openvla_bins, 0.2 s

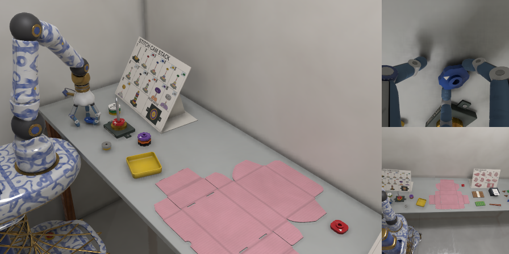R -445 -28 1740, -2 84 54, 78 -33 54, 61, tips 0 -41 147, 31 21 146, -31 20 146. Base. Camera 1719, 2 -84 -54

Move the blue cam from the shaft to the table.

128 128 128 128 128 128 111 128 128 128 130 129 128 126 129 128 128 128 128
